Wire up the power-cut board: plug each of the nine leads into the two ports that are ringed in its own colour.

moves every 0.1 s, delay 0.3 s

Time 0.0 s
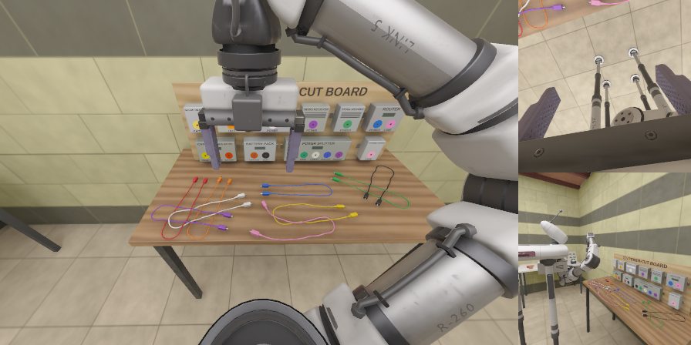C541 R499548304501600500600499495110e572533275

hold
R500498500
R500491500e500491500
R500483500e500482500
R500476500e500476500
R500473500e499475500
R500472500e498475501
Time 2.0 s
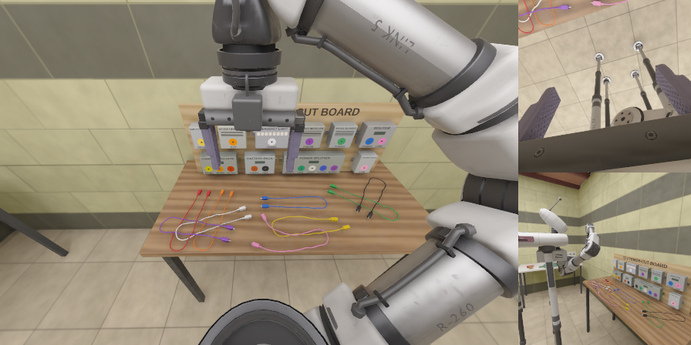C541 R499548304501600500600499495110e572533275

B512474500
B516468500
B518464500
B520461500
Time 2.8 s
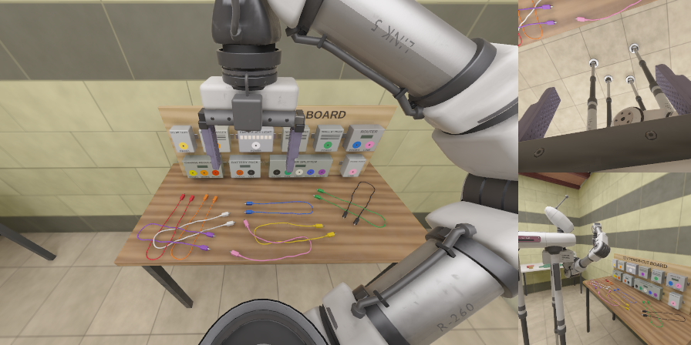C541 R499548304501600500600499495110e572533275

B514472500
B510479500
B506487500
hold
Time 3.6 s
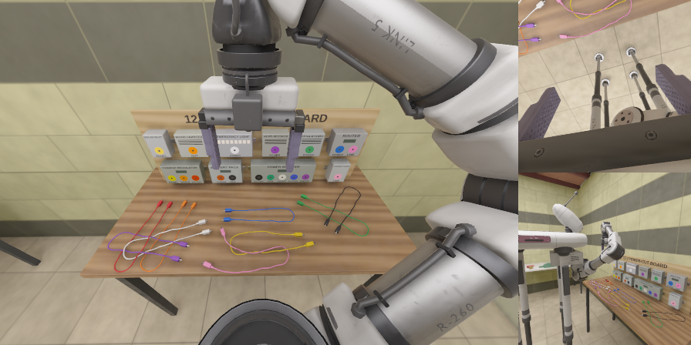C541 R499548304501600500600499495110e572533275

R496502497498500503500
R492503494496500505500e502503499
R490503491495500507500e503503498
R487503489493500509500e503503498
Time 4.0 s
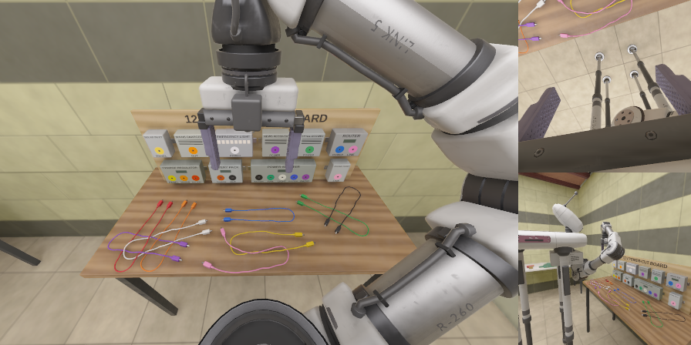C541 R498548303499600498600501495110e572533275

R483502486492500511500e504505498
R480502483490500513500e505506498
R478499480488501515500e505507498
R476496478485502516500e506508497
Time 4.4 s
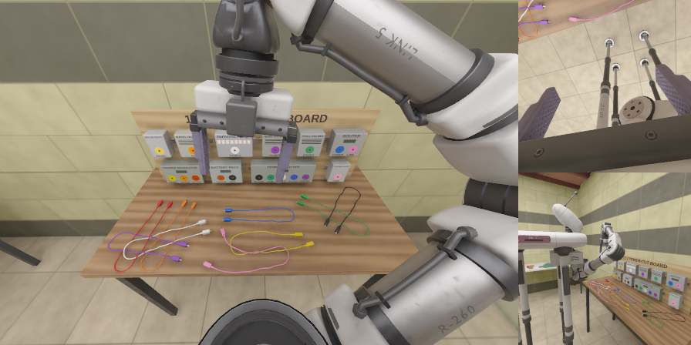C541 R492550298487599489599512494110e574535274

R475492476483503518500e507510497
R473487474481504519500e508511497
R473480474479505520500e508511496
R473474475477506521500e508512495
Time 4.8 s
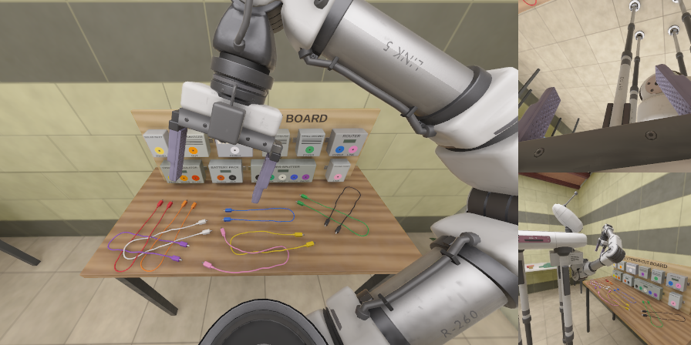C541 R483548289465589471594533487110e576538273

R475466478474507522500e509514495
R477459482471509522500e510515495
R481453487468510522500e510516494
R485448495465511522500e510516492
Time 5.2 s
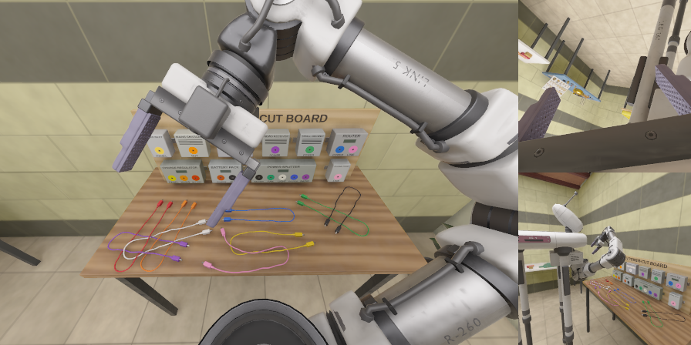C541 R471538279439561450579550465110e579542271

R490445505462512521500e510518492
R496443516459512519500e509518493
R502445527457512518500e509519493
R507450538455512517500e509519492
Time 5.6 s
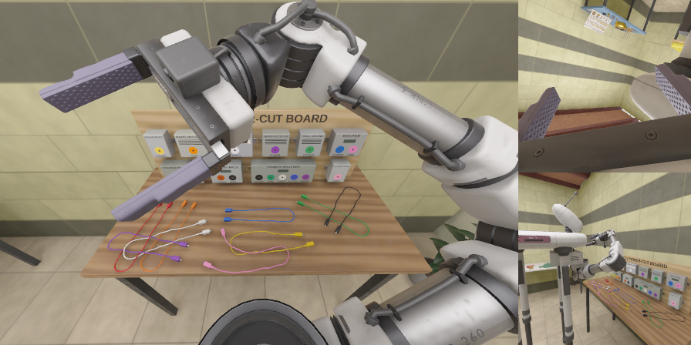C541 R465517277418512444555544429110e583549268

R512459548452511515500e510520490
R517470557450510514500e509521490
R520483563448508512500e508521490
R521499566447507510500e507521490
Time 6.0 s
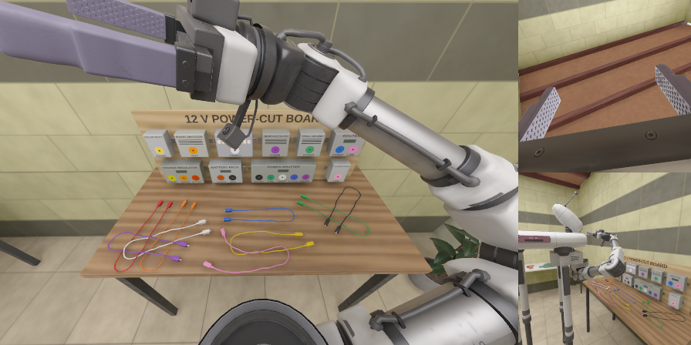C541 R467496291413463468535500406110e586556265

R520514565447505508500e507520489
R515529559448503506500e506519490
R506539548452501503500
R495545533459499499500e502510497
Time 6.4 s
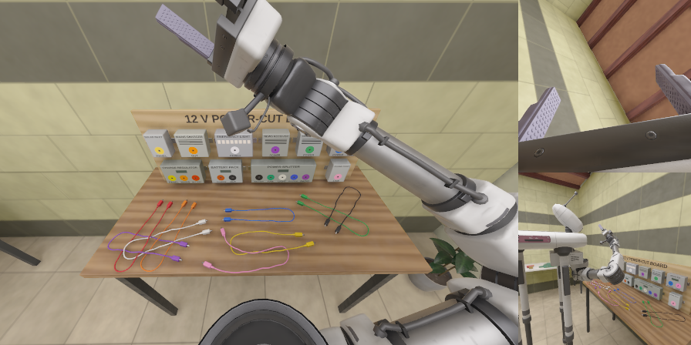C541 R475495318419443515530439427110e590564261

R483546517468497494500e500503501
R474545503475495490500e499496502
R468547493479493486500e498491505
R468558487477490483500e498493506
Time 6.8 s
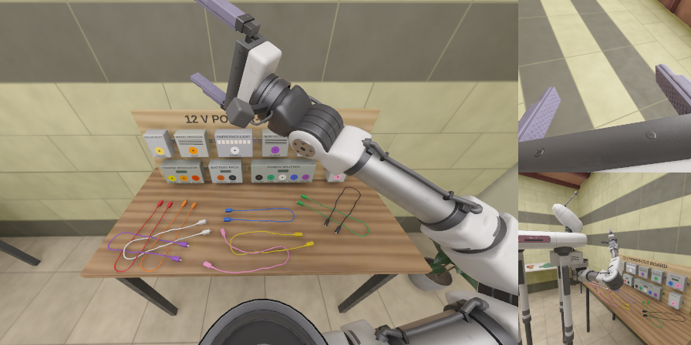C541 R473512332418462543529408474110e590569260

R477575487470489482500e499502505
R493586492463491483500e502513501
R508589494460494485500
R517586493459497486500e503523495
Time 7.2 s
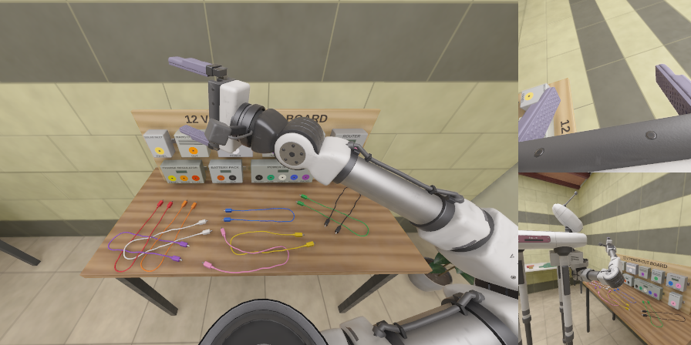C541 R462537328408497540508401511110e590567262

R521582489460499486500e502523495
R524578486462501486500e503521491
R530577485463504485500
R541577488465509484500
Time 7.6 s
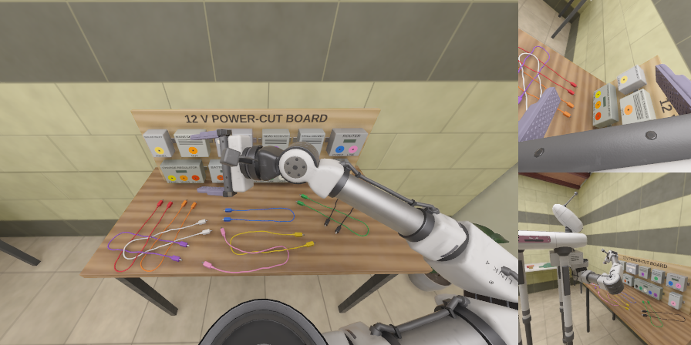C541 R467573324409535524488424564110e591577260

R551575495469516483500
R556567501476521484500
R556557504482521485500
R552548502486520487500
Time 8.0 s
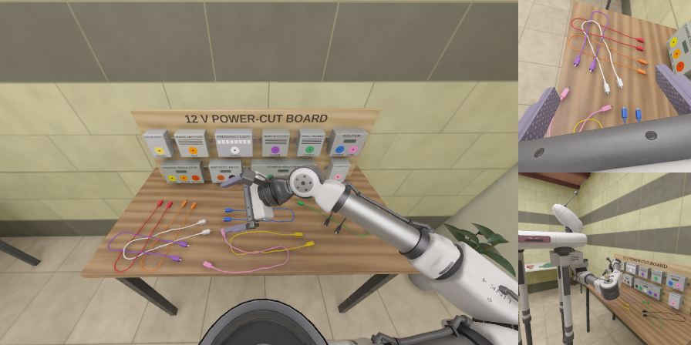C541 R483604319422561511487467593110e593578249

R547541499488519489500
R542536496490517490500
R537531494491514491500
R531525493492512493500
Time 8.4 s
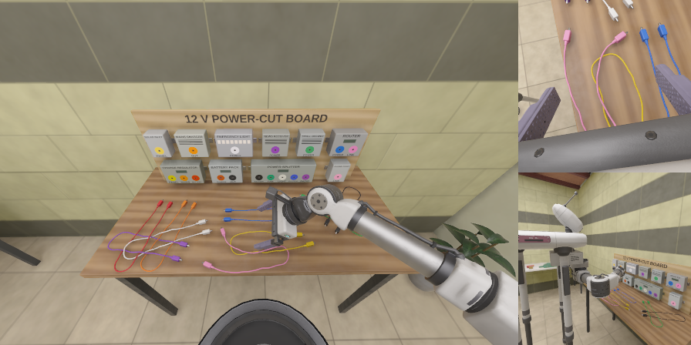C541 R505625320438577516512489599110e592572236

R525520493494510495500e501551482
R519515494496507496500e501571481
R513511496497505497500e499544488
R507506497498503497500
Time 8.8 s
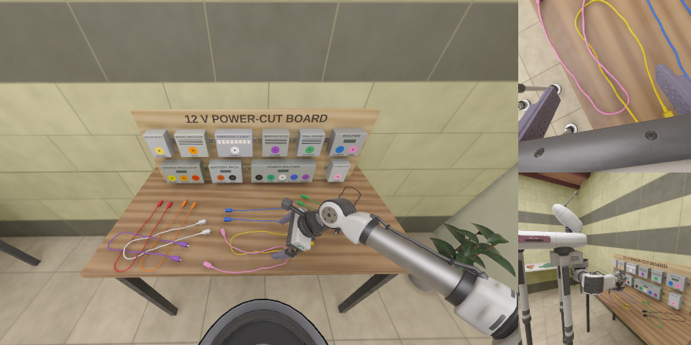C541 R518636317449585517529498596110e592575229

hold
hold
hold
R507498504500499500460
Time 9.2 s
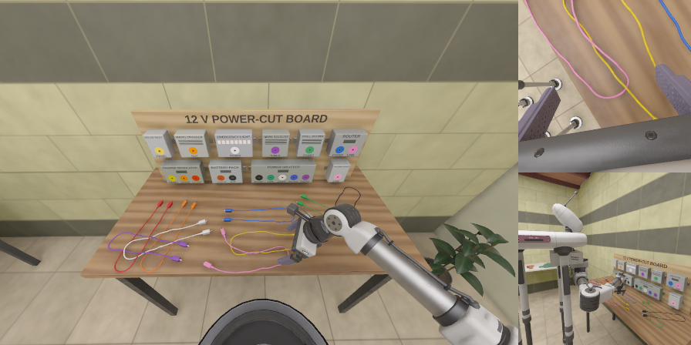C541 R522640316453587517534500594110e591587226

R516497508500497500460
R526496513500491501460
R531497516500486500500
R532498516500482500500
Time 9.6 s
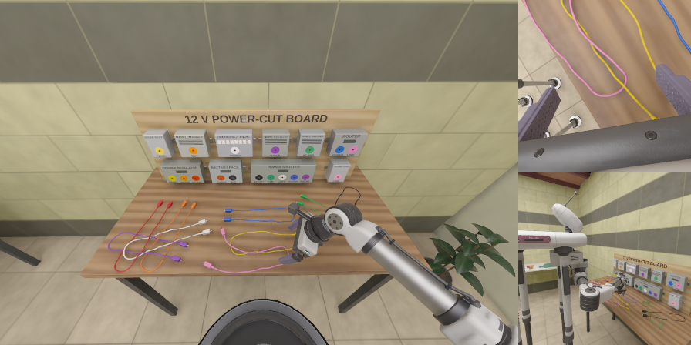C541 R525639317453587516532500595110e591587226

R531500516500481500500e503500526
R530500516500481500460
R530501516500481499460
R530502516500481499460
